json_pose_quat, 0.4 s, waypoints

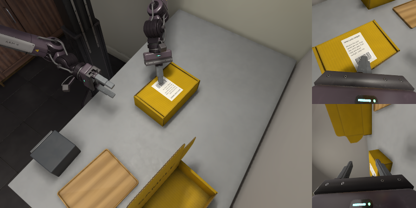R 339 -198 143, 97 18 -17, -17 1 -99, 70. L 425 -4 88, 50 -37 -79, -59 -81 0, 0. Base. Camera 760 -434 834, -32 38 -87, 76 65 1
{"right": {"position": [0.339, -0.198, 0.143], "rotation": [0.504, -0.579, 0.499, -0.402], "gripper": 0.070}, "left": {"position": [0.425, -0.004, 0.088], "rotation": [0.102, 0.899, -0.292, 0.311], "gripper": 0.000}, "base": [0.000, 0.000, 0.000]}

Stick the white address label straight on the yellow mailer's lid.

{"right": {"position": [0.339, -0.197, 0.143], "rotation": [0.503, -0.581, 0.497, -0.402]}, "left": {"position": [0.436, 0.005, 0.157], "rotation": [0.073, 0.927, -0.211, 0.301], "gripper": 0.040}}
